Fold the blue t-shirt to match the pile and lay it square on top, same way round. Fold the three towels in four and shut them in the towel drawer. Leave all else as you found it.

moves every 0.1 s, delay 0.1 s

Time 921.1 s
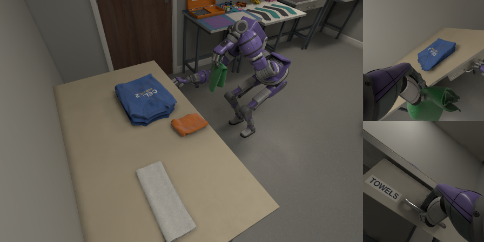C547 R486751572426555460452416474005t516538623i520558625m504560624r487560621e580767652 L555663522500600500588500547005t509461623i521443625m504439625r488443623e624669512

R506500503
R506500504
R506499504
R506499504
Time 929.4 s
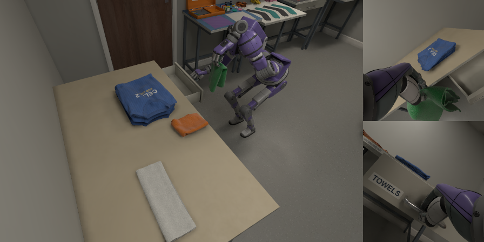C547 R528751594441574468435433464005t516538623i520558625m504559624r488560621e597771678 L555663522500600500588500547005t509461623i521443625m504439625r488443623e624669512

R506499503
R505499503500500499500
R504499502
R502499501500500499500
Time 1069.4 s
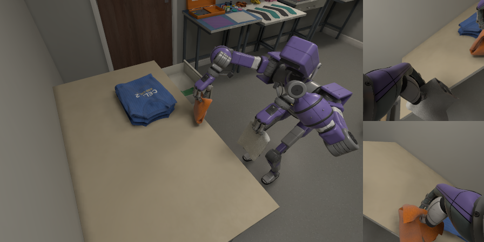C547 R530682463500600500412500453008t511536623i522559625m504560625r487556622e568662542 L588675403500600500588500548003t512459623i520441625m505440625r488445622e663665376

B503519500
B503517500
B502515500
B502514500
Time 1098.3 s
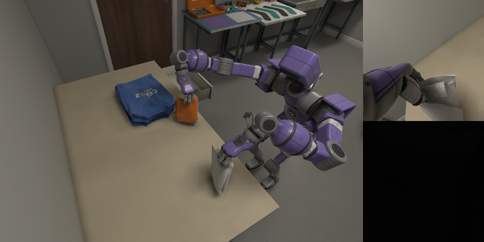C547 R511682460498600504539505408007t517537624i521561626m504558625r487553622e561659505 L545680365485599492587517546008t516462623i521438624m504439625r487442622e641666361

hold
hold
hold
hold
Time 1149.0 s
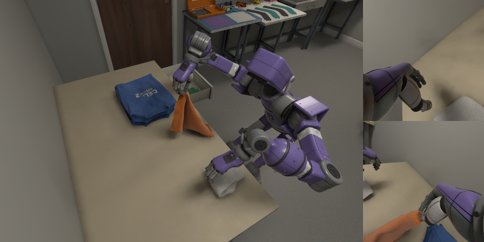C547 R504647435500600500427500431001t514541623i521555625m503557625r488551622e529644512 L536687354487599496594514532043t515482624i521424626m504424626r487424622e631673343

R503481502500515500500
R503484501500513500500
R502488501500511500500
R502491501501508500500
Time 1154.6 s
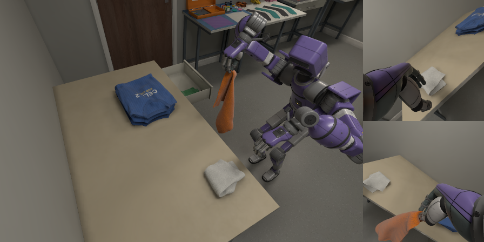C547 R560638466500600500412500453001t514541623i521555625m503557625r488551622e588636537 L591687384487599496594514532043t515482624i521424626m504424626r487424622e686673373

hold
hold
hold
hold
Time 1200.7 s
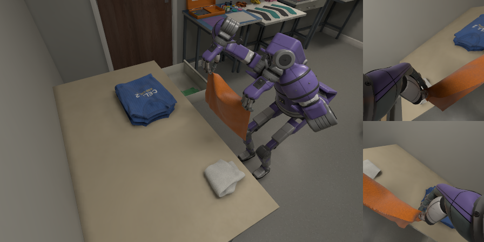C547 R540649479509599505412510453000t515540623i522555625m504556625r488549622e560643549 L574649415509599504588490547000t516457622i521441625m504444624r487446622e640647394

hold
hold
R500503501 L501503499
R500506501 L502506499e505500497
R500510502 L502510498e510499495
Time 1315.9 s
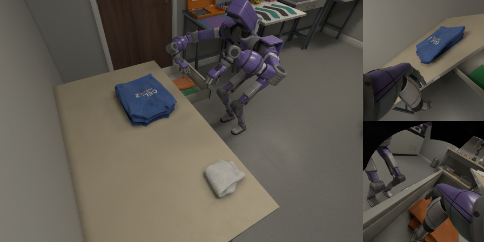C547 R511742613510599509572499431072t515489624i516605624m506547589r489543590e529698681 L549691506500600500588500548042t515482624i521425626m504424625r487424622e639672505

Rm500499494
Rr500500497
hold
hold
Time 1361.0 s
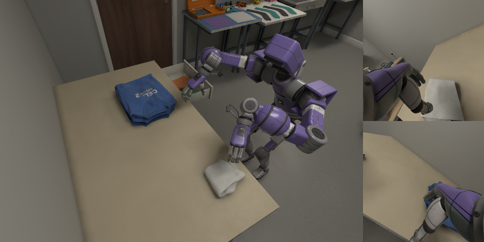C547 R521691477500600500412500453096t515488623i521602625m504606625r488607621e551672558 L557692380494598479535521591054t515488624i521418626m504418625r487418622e636670384

L486503504494484501500e475488518
L486502504492485500500t500501500r500499500e473487521
L485504505491485499500e471487525
L484505506491485499500t500502500i500499500m500499500r500499500e471484529
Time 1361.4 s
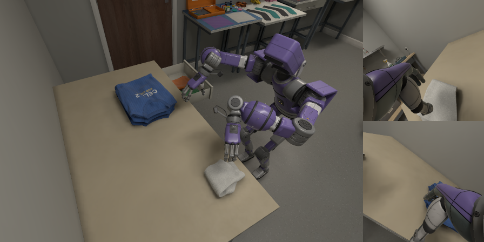C547 R521691477500600500412500453096t515488623i521602625m504606625r488607621e551672558 L551693382498595469510531595058t515489624i521417626m504417625r487416622e625666392

L483505506491484499500e469483535
L483506506491484499500r500499500e468489539
L484508505491485499500e469499540
L485509504491485499500i500499500m500499500r500499500e470506543
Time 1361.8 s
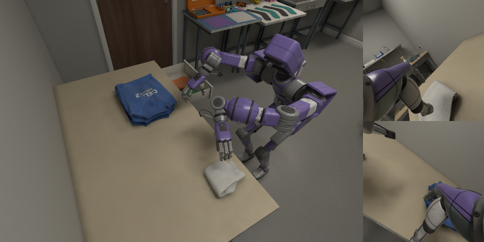C547 R521691477500600500412500453096t515488623i521602625m504606625r488607621e551672558 L546695384507591460492541591060t515491624i521416626m504416625r487416622e613660405

L488511504491485499500e471513546
L489512504491485499500t500501500r500499500e472525551
L492513502492488500500e478530545
L495515500494492500500
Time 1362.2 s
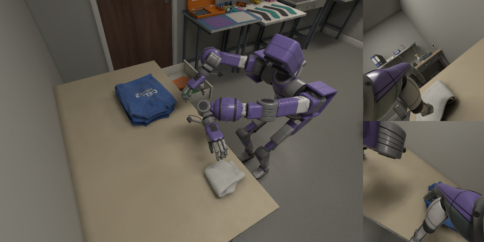C547 R521691477500600500412500453096t515488623i521602625m504606625r488607621e551672558 L541698385518585451474552581061t515491624i521415626m504415625r487415622e600666425

L498516499496495500500e487532542
L500519500498497500500
L502524499
L501522497
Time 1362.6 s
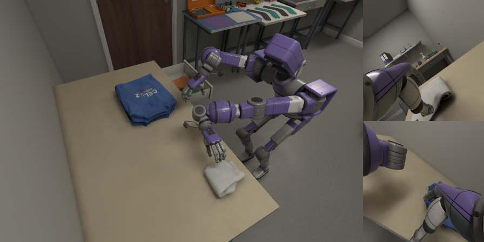C547 R521691477500600500412500453096t515488623i521602625m504606625r488607621e551672558 L540706385523582448466557575061t515492624i521415626m504415625r487414622e595678440

L500516498e501508496
L500508499e501503495
Le501500498
hold
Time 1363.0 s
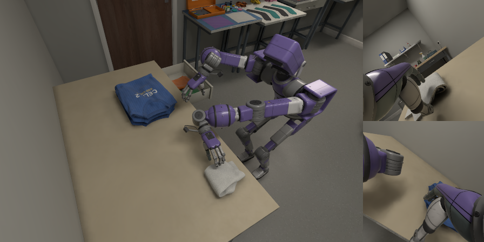C547 R521691477500600500412500453096t515488623i521602625m504606625r488607621e551672558 L540712384523582448467557575061t515492624i521415626m504415625r487414622e595682440

hold
hold
L500500500
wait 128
L500501500500501500500
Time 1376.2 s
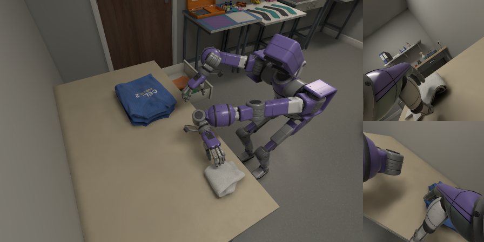C547 R521691477500600500412500453096t515488623i521602625m504606625r488607621e551672558 L540712384523582448467557575061t515492624i521415626m504415625r487414622e595681440

L499503499
L499504497500502500500
L499505498500503499500e505500484
L500504496500503499500
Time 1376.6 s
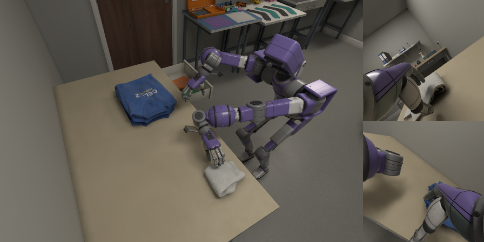C547 R521691477500600500412500453096t515488623i521602625m504606625r488607621e551672558 L540713384522582448468557576061t515492624i521415626m504415625r487414622e596681437

L500505496500504500500
L501505496499504500500
L502504495500504500500
L502503495
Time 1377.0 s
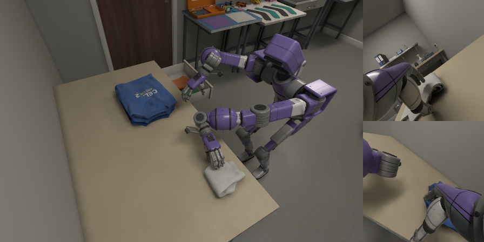C547 R521691477500600500412500453096t515488623i521602625m504606625r488607621e551672558 L540714382520582446472558577061t515492624i521415626m504415625r487414622e598680429

L502501495
L503501495500500500500
L503502494t501501500
L503502494
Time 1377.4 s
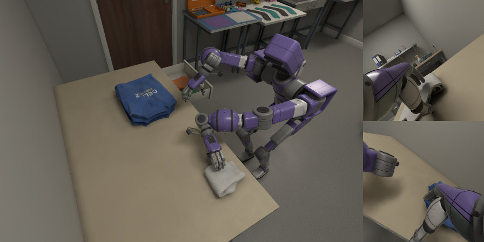C547 R521691477500600500412500453096t515488623i521602625m504606625r488607621e551672558 L541715381518582446474557578061t515491624i521415626m504415625r487414622e600679424

L503502494
L503501494
L503501493
L503502493
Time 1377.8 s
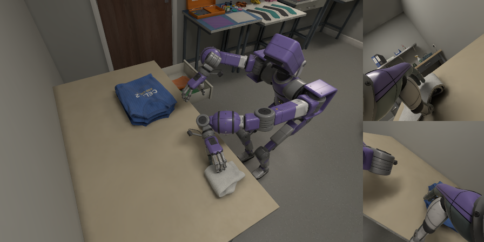C547 R521691477500600500412500453096t515488623i521602625m504606625r488607621e551672558 L542715378518582446474557578061t516491624i521415626m504415625r487414622e601679421

L503502494
L504501495t499502500
L505501495500499500500
L505501495500498500500
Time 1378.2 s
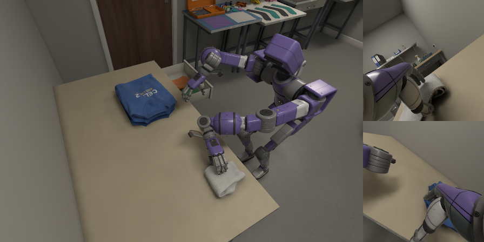C547 R521691477500600500412500453096t515488623i521602625m504606625r488607621e551672558 L543715376518582446474557578061t516491624i521415626m504415625r487414622e602678419

L505501497t499502500
L505500500499498499500
L506500501499498499500e501495498
L506500502t498502500e500493498
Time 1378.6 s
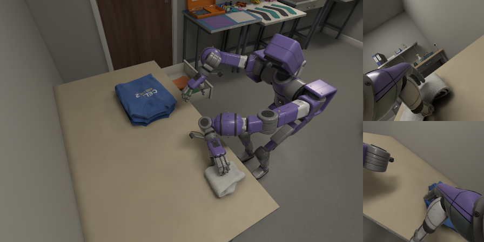C547 R521691477500600500412500453096t515488623i521602625m504606625r488607621e551672558 L545715375519582446472557577062t516492624i521415626m504415625r487414622e603678417

L505499502500498500500e501492499
L505499503e500490500
L505499503500498500500t499501500e500490501
L505499502500498500500e500491501
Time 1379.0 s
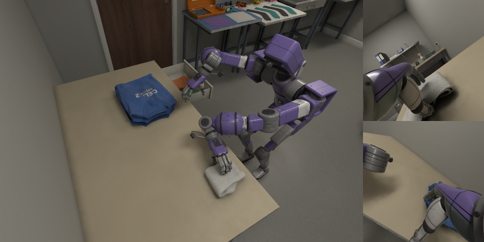C547 R521691477500600500412500453096t515488623i521602625m504606625r488607621e551672558 L547715376521582446470558576063t515493624i521415626m504415625r487414622e603675417

L505500503t500499500e500492500
L505500503500498499500e501492501
L506499503t501499500e501492500
L506499503500498500500e501493500
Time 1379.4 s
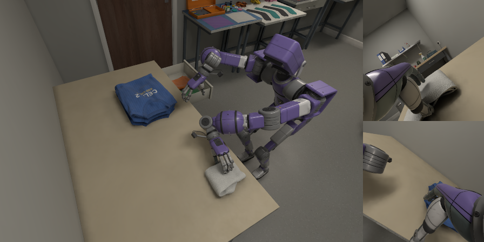C547 R521691477500600500412500453096t515488623i521602625m504606625r488607621e551672558 L549715377522582447469558576063t514493624i521415626m504415625r487414622e603671417

L505499502e502493499
L504500502501498500500e499495502
L503500502e501496500
L502499501e500497500
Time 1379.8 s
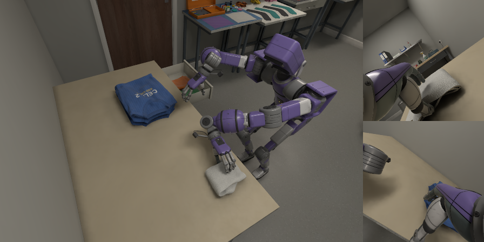C547 R521691477500600500412500453096t515488623i521602625m504606625r488607621e551672558 L552714378523582447467558575062t515492624i521415626m504415625r487414622e604669417

hold
hold
hold
hold
hold
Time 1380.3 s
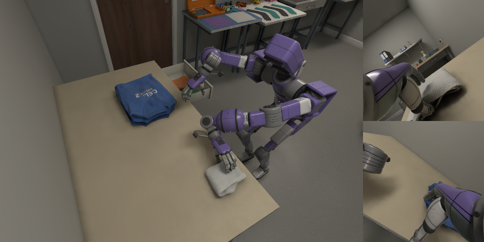C547 R521691477500600500412500453096t515488623i521602625m504606625r488607621e551672558 L552714379524582448466557575062t515492624i521415626m504415625r487414622e604668417

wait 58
L500501501t500499500r500504500
L499501502t500493500i500503500m500502500r500506500
L499501503t500498500i500502500r500502500
L499501502t500495500i500504500m500505500r500503500
L499501502t500496500i500505500m500505500
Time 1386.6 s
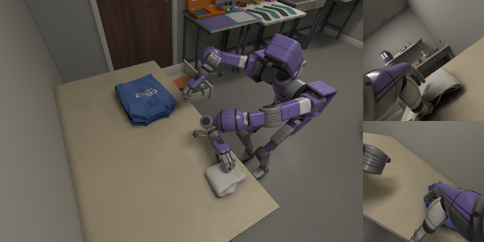C547 R521691477500600500412500453096t515488623i521602625m504606625r488607621e551672558 L552715379524582448466557575057t515489624i521417626m504417625r487418622e604668417

L499501502i500502500m500501500r500504500
L499501502t499499500i500502500m500502500r500502500
Lt499496500i500505500m500505500r500505500
L499501501
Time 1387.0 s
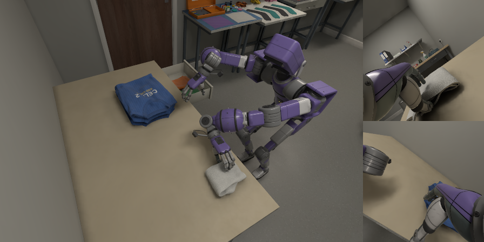C547 R521691477500600500412500453096t515488623i521602625m504606625r488607621e551672558 L551715380524582448466557575049t515485625i521421626m504421625r487422622e603669418

L499501502t500496500i500506500m500505500r500505500
L499502502t500496500i500505500m500505500
L500501502t500496500i500506500m500505500r500505500
L499501502t500496500m500504500
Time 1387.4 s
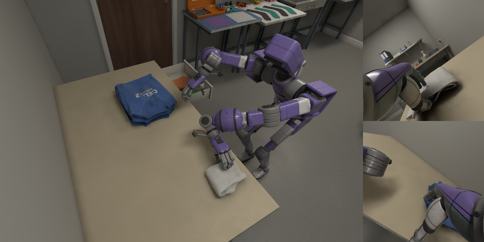C547 R521691477500600500412500453096t515488623i521602625m504606625r488607621e551672558 L551716381524582448466557575037t515480625i521428626m504428625r487428622e603669418

L499501502t500495500i500504500m500505500r500505500
L499502502t500495500
L499501502t500495500i500504500m500505500r500504500
L499501502t500495500
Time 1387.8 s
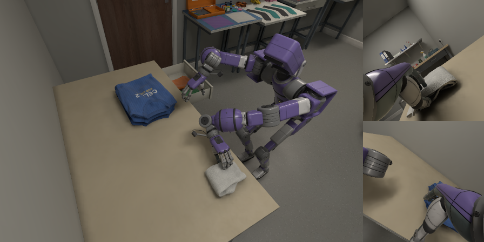C547 R521691477500600500412500453096t515488623i521602625m504606625r488607621e551672558 L551716382524582448466557575026t515475625i521433626m504433625r487433622e602670419

L499501502t500492498i500506499m500503499r500507500
L499501502t501484495i500510497m500505498r500507500
L499501502t502480493i500513496m500507498r500506500
hold
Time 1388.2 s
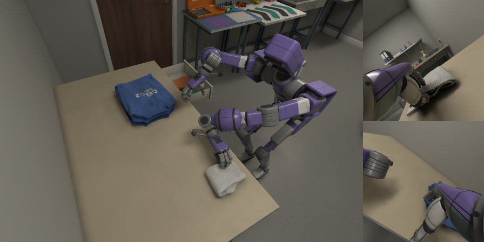C547 R521691477500600500412500453096t515488623i521602625m504606625r488607621e551672558 L550716382524582448466557575011t516465623i521440624m504438624r487440622e602670420

L500501502r500502500
L499501502t501489496i499508497m500503499r500502500
L499501502t501488496i499509497
L499501501r500502500
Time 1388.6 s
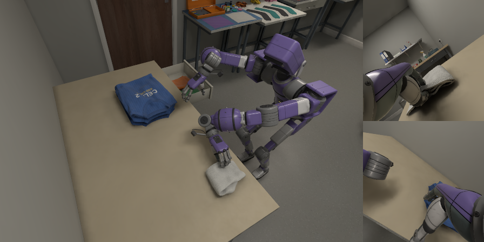C547 R521691477500600500412500453096t515488623i521602625m504606625r488607621e551672558 L550717383524582448466557575003t516460621i521442624m504442624r487443622e602671420

L499501502t501488496i499510497m501504499
Lt501487495i499511497r500502500
hold
Li500511496m500504499
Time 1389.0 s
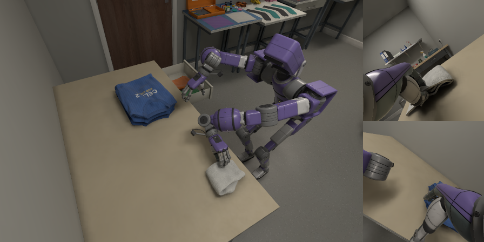C547 R521691477500600500412500453096t515488623i521602625m504606625r488607621e551672558 L550717384524582448466557575002t516460622i520443625m504443624r487446622e601671421

Lt501486495i500511496m500505499r500501500
hold
Lt501485494i499512496r500502500
Lm500505498
Lt501484494
Li500512496m500505498
Lr500501500
Li499513495m500506498
hold
Lt502483493i499513495r500501500
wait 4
Li498513495m501506497
hold
hold
hold
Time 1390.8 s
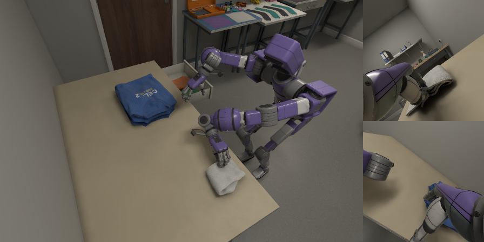C547 R521691477500600500412500453096t515488623i521602625m504606625r488607621e551672558 L550717384524582448466557575001t516461623i521444626m504445625r487450622e601671421

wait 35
L501496499500502500500
L501491499501503500500e506487493
L502484498502505501500e508479489
L502480498503507501500e511476486
L502474497503510501500e515471483
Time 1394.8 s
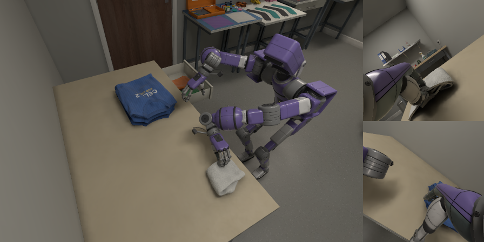C547 R521691477500600500412500453096t515488623i521602625m504606625r488607621e551672558 L550714383521583448469556577001t516460623i521444626m504445625r487450622e603666418

L502469497504511501500
L502468498504511501500
L501467499504511501500
L500467500504510501500
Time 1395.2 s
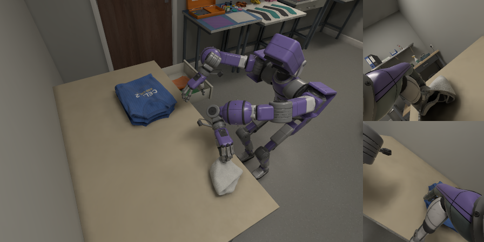C547 R521691477500600500412500453096t515488623i521602625m504606625r488607621e551672558 L551702382513585449480552583001t516460623i520444626m504445625r487450622e610655411

L500468501503508501500
L500467502502507500500e514478498
L499467503502507500500e513478500
L498467504502507500500e511481501
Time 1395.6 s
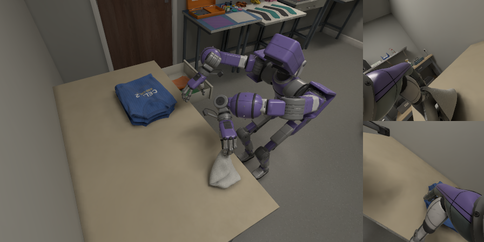C547 R521691477500600500412500453096t515488623i521602625m504606625r488607621e551672558 L550689383505588452491548587001t516461623i520444626m504445625r487450622e617646408

L498467504502507500500e512483500
L498469505502507500500e510485501
L498468505502507500500e510485502
L497468506502507500500e510485503
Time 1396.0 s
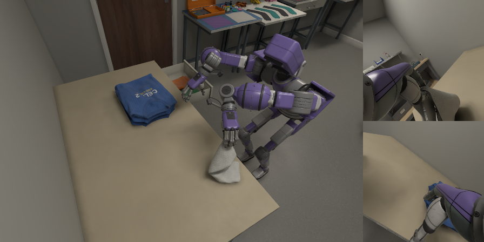C547 R521691477500600500412500453096t515488623i521602625m504606625r488607621e551672558 L549677384501589454499546589001t516461623i520444626m504445625r487450622e621638408

L497469506502507500500
L497468507502507500500
L497469507502507500500
L496468508501506501500
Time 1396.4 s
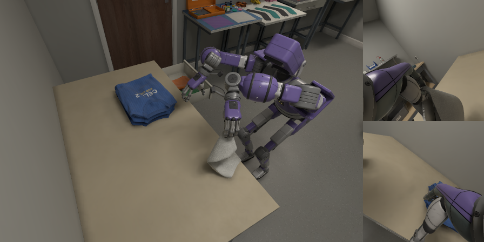C547 R521691477500600500412500453096t515488623i521602625m504606625r488607621e551672558 L548663387496590457509543590001t516461623i520444626m504445624r487450622e625633410

L496469509500505501500
L496470510500505500500
L496470510500505500500
L496470511500505500500e497496508
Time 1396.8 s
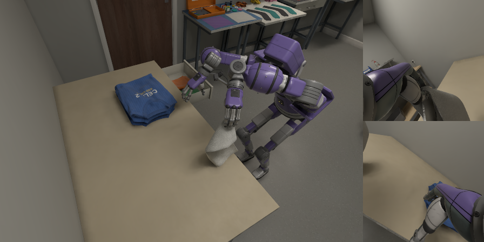C547 R521691477500600500412500453096t515488623i521602625m504606625r488607621e551672558 L546650391493591458516542589001t517461623i520444626m504445624r487450622e626629413

L496471512499505500500e495499507
L496472512499505500500e495499509
L495471514500505500500e494498513
L495471515500505500500e493497515
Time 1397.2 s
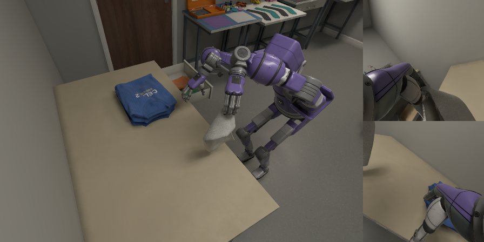C547 R521691477500600500412500453096t515488623i521602625m504606625r488607621e551672558 L545639395490591459521542588001t517461623i520444626m504446624r487450622e624627416

L495473514500505500500e493497515
L496476513500504500500e494498515
L497480511500503501500e494498513
L497485509499503501500e494499510
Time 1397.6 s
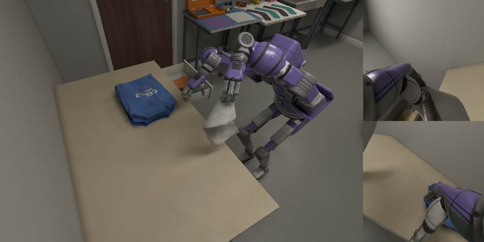C547 R521691477500600500412500453096t515488623i521602625m504606625r488607621e551672558 L543627401487591460528542586001t517461623i520444626m504446624r487450622e621626423

L498490506
L499495503
hold
L500499500
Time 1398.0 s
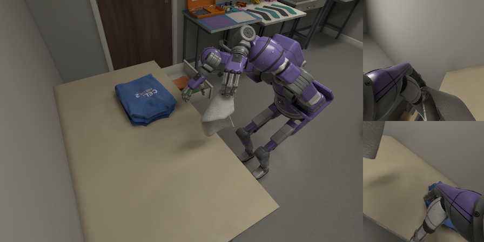C547 R521691477500600500412500453096t515488623i521602625m504606625r488607621e551672558 L542622404486590460530543585001t517461623i520443626m504446624r487450622e620626426

hold
hold
hold
hold
